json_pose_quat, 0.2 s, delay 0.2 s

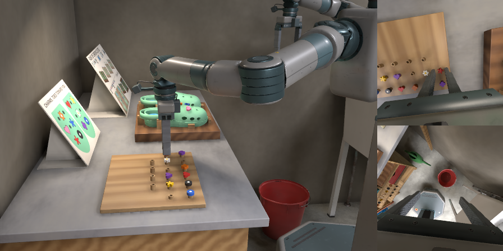R 507 -124 248, 0 0 -100, 0 -100 0, 128. L 299 698 43, 0 0 -100, 86 -51 0, 30. Base. Camera -581 1276 501, 75 -57 -34, -60 -80 0
{"right": {"position": [0.507, -0.124, 0.248], "rotation": [0.001, 1.000, 0.000, -0.001], "gripper": 0.128}, "left": {"position": [0.299, 0.698, 0.043], "rotation": [0.000, -0.870, -0.493, 0.002], "gripper": 0.030}, "base": [0.000, 0.000, 0.000]}

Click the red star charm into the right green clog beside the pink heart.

{"right": {"rotation": [0.000, 1.000, 0.000, -0.001]}, "left": {"position": [0.299, 0.698, 0.036]}}
